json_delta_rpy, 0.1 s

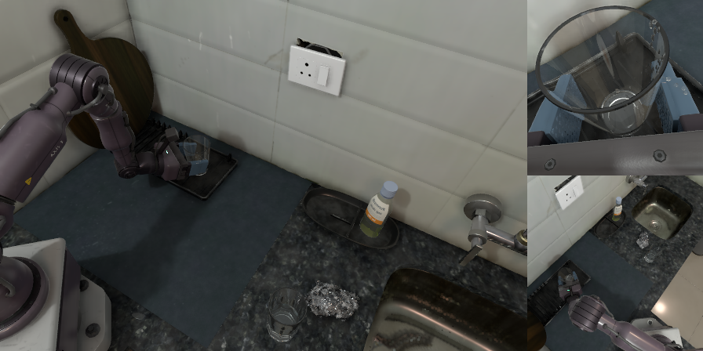R 347 362 61, 92 25 -31, 27 -96 0, 62. Camera 299 -318 749, 22 63 -75, 96 -27 6

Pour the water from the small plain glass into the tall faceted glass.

{"arm": {"position": {"x": 0.0, "y": 0.0, "z": -1.0}, "grip": 0.63}}
